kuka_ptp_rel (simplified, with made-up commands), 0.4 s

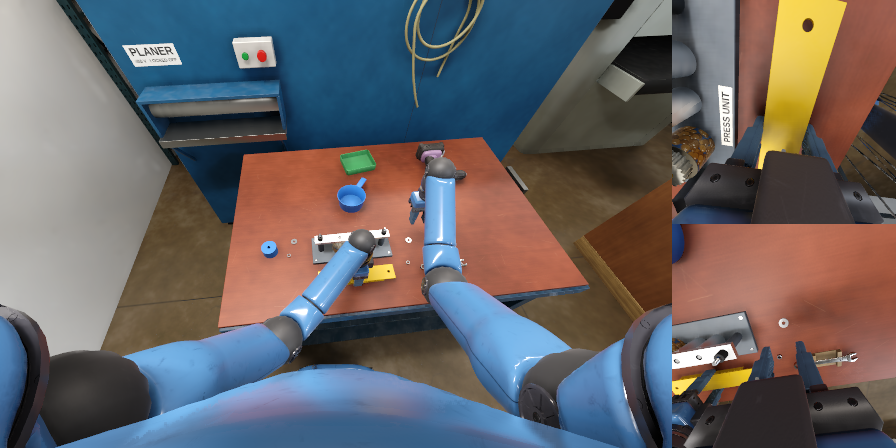R joints 8 32 76 0 -108 -14, 612 -288 145, 0 0 -100, 11 -99 0, 34. L joints -38 19 74 0 -94 -46, 455 -73 25, -1 0 -100, -99 -11 0, 54. Torso joints 830. Base. Head 0 55. Camera 103 0 845, 57 0 -82, 0 -100 0

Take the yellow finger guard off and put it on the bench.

L: PTP_REL {A1 -0.01, A2 0.16, A3 -1.82, A4 -0.01, A5 1.67, A6 0.01}
L: GRIP(43.7)
